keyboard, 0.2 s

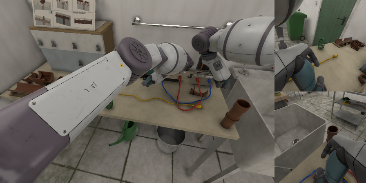R 424 427 541, 36 84 41, 30 31 -90, 20, tips 24 30 134, 25 86 136, 9 54 92. L 55 512 643, -58 70 42, 58 -1 82, 20, tips 24 -30 133, 25 -87 135, 9 -55 93. Base. Head 16 43. Camera 592, 0 69 73, 100 0 0

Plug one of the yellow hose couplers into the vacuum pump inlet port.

R> a33 r1 s5 k2 e6 L> a46 f10 s14 i1 q7 l2 x1
